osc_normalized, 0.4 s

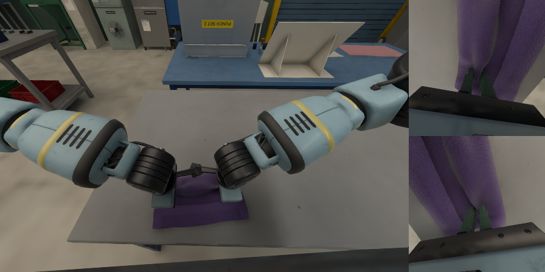R 391 -74 23, 20 0 -98, 98 1 20, 11. L 386 86 24, 20 0 -98, -98 0 -20, 17. Base. Head -3 48. Camera 203 -4 476, 67 -3 -74, -5 -100 0

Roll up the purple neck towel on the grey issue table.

[0.012, -0.001, 0.066, -0.005, -0.145, 0.001, 0.19, 0.000, 0.000, 0.000, 0.000, 0.000, 0.000, 0.80, 0.000, 0.000, 0.000, 0.000, 0.000]
